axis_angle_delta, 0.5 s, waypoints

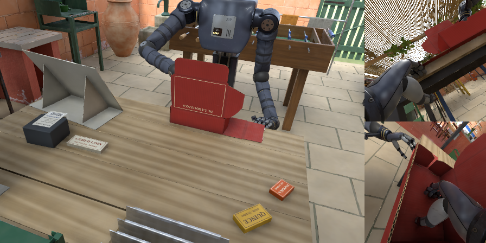R 533 -9 797, 1 1 -100, 28 96 1, 68, tips 15 4 124, 21 87 125, 4 87 125, -13 89 122, -27 90 109. L 451 279 719, 90 -31 -31, -29 10 -95, 63, tips 15 -8 124, 21 -85 125, 4 -86 125, -12 -87 122, -27 -85 110. Base. Camera 1594 269 1422, -81 -26 -52, -33 94 5

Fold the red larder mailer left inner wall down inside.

right position: -0.1 -0.2 -0.9; rotation: -0.68 0.72 -0.13 0.4; gripper: 6.5; thumb: 0.0 0.2 0.0; index: 0.0 0.0 0.0; middle: 0.0 0.1 0.1; ring: 0.0 0.0 0.0; little: 0.0 0.0 0.0
left position: 0.7 -0.1 6.1; rotation: 0.22 0.47 -0.86 14.8; gripper: 5.6; thumb: 0.0 -0.7 0.0; index: 0.0 0.4 0.0; middle: 0.0 0.3 0.0; ring: -0.1 0.3 0.0; little: -0.1 0.0 -0.1
